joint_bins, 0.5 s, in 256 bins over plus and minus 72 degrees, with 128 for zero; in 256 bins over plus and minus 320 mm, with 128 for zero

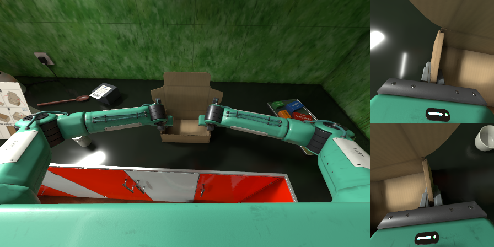R joints 60 35 -84 106 37 -79 78, 600 -127 39, 46 -3 -89, -6 -100 0, 9. L joints 66 33 -92 102 43 -72 74, 608 113 22, 41 -1 -91, -4 -100 -1, 9. Torso joints 710. Base. Head 0 52. Camera 128 0 654, 62 0 -79, -1 -100 0

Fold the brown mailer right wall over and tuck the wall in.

125 127 127 124 125 132 128 20 126 127 128 126 127 130 128 20 128 128 128 128 128 128
